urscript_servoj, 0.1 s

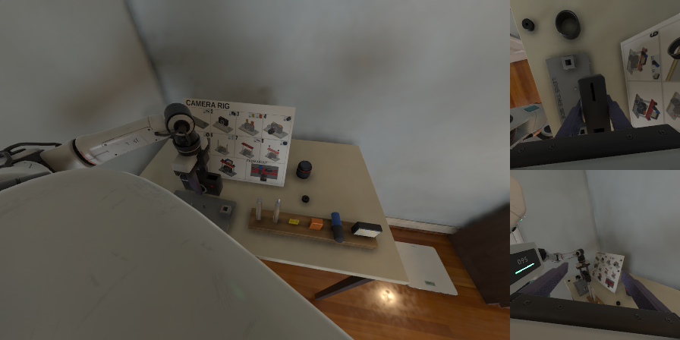R joints 32 40 1 101 -54 85 -28, 435 -164 1196, 3 100 -7, 94 -5 -34, 128. L joints -20 68 16 124 -111 98 142, 305 420 879, -1 2 -100, 90 43 0, 49. Torso joints 393. Base. Head 38 48. Camera 132 49 1360, 53 41 -74, 62 -79 0
servoj([0.5578, 0.7048, 0.0215, 1.7661, -0.9446, 1.4851, -0.4932]) # right
rq_move(0) # right
servoj([-0.3413, 1.1915, 0.2709, 2.1687, -1.9293, 1.7088, 2.4715]) # left
rq_move(158) # left
set_torso([0.393])
set_base([0.000, 0.000, 0.0000])
set_head([0.6645, 0.8360])

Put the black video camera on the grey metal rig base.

servoj([0.5562, 0.7050, 0.0228, 1.7666, -0.9439, 1.4854, -0.4939]) # right
servoj([-0.3381, 1.1939, 0.2717, 2.1718, -1.9275, 1.7140, 2.4811]) # left
rq_move(178) # left
set_base([0.000, 0.000, 0.0002])
